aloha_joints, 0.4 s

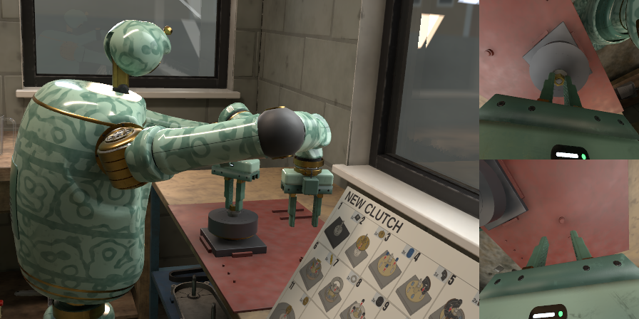R joints 124 41 -113 105 -103 94 -49, 499 -196 110, 0 0 -100, 98 -18 -1, 44. L joints 88 0 -71 105 139 -145 -160, 373 -57 112, 1 0 -100, -66 75 0, 18. Torso joints 254. Base. Camera -57 -1375 571, 31 92 -24, 95 -30 5
[1.532, -0.004, -1.240, 1.835, 2.423, -2.538, -2.785, 0.17, 2.162, 0.712, -1.973, 1.827, -1.800, 1.635, -0.849, 0.40, 0.254, 0.000, 0.000, 0.000]

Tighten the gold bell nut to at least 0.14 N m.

[1.530, -0.004, -1.240, 1.837, 2.420, -2.536, -2.783, 0.30, 2.162, 0.711, -1.973, 1.826, -1.800, 1.636, -0.848, 0.39, 0.254, 0.000, 0.000, -0.001]
